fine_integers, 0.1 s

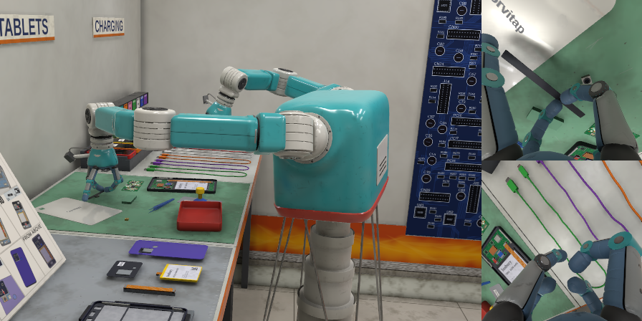R 468 -150 915, 33 12 -94, -88 -33 -35, 6, tips 0 0 123, 19 0 91, 0 19 91, -19 0 91. L 592 266 827, -1 0 -100, 100 7 -1, 3, tips 0 7 111, 90 0 114, 0 -9 111, -91 0 113. Base. Camera -283 1464 1303, 35 -90 -25, -93 -38 4
46843,-14996,91493,-23323,16124,-3035,571,0,2,12289,1937,0,9124,0,1913,9120,-1935,0,9126,59172,26618,82697,-21434,-22901,164,271,0,739,11138,8954,0,11369,0,-872,11130,-9150,0,11272,0,0,0

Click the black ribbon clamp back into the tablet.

46837,-15000,91486,-23323,16123,-3034,638,0,-2,12287,1899,0,9174,0,1972,9149,-1897,0,9176,57548,22138,82905,-20744,-23524,185,0,0,560,10994,9015,0,11308,0,-572,11030,-9237,0,11230,1,1,0
